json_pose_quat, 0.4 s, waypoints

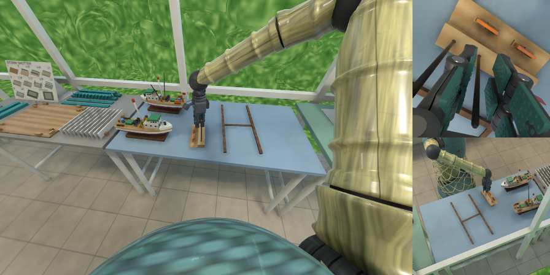R 725 -72 930, 1 3 -100, 100 10 2, 22. Base. Camera 131 -14 1407, 70 -12 -71, -16 -99 0
{"arm": {"position": [0.725, -0.072, 0.930], "rotation": [0.004, -0.672, -0.741, -0.015], "gripper": 0.022}, "base": [0.000, 0.000, 0.000]}

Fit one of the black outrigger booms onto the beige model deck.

{"arm": {"position": [0.724, -0.072, 0.911], "rotation": [0.004, -0.672, -0.741, -0.016]}}
